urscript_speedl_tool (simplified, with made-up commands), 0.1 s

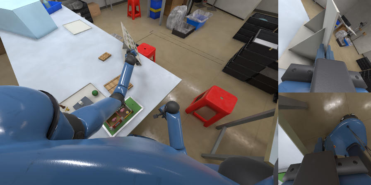R 184 712 232, -1 99 12, 55 11 -83, 12. L -71 526 788, -2 22 97, 86 -50 13, 7. Base. Camera 706, 0 85 53, 100 0 0

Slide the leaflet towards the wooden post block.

right: speedl(in_tool([0.000, 0.000, 0.000, 0.00, 0.00, 0.00]), a=5)
right: rq_move(221)
left: speedl(in_tool([0.057, -0.113, -0.027, -0.48, -0.29, 0.13]), a=5)
left: rq_move(254)
set_base([0.000, 0.000, 0.00])
